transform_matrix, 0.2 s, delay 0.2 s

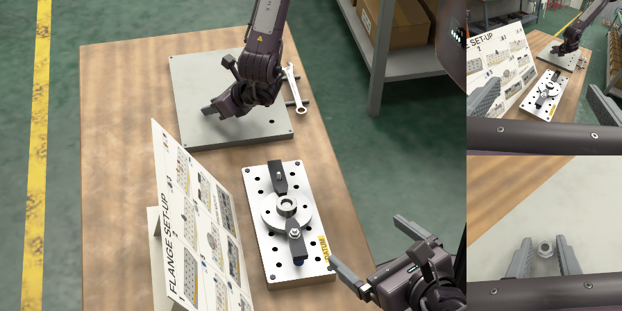R 482 -463 17, 41 -65 -64, -84 -54 0, 30. L 491 272 340, 11 -95 -28, -98 -15 13, 110. Base. Camera 901 826 1208, -24 -66 -71, -93 38 -4
right matrix: 0.348 -0.843 0.411 0.482 -0.542 -0.538 -0.645 -0.463 0.765 0.002 -0.644 0.017; gripper: 0.030
left matrix: 0.164 -0.980 0.112 0.491 -0.261 -0.152 -0.953 0.272 0.951 0.127 -0.281 0.340; gripper: 0.110
base: 0.000 0.000 0.000

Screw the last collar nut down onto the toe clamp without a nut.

right matrix: 0.349 -0.843 0.410 0.482 -0.542 -0.538 -0.646 -0.463 0.765 0.003 -0.644 0.017; gripper: 0.000
left matrix: 0.164 -0.980 0.112 0.492 -0.262 -0.153 -0.953 0.272 0.951 0.127 -0.282 0.340
